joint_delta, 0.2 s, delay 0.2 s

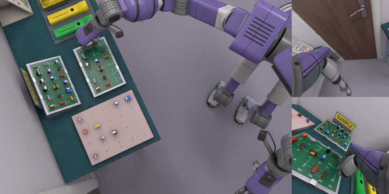R joints 9 56 57 86 55 -72 -1, 350 -692 819, 4 -2 -100, 83 -56 4, 4, tips 15 33 124, 16 59 126, 7 45 64, -10 42 58. L joints 123 22 -59 113 60 -115 75, 502 19 1020, 0 0 -100, -100 0 0, 96, tips 15 12 123, 21 -106 124, 4 -106 125, -13 -107 122. Torso joints 300. Base. Camera 639 -280 2048, -18 -9 -98, -53 85 2

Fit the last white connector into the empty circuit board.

R500499499500500501500504t500498500i500503500m500500500r500499501
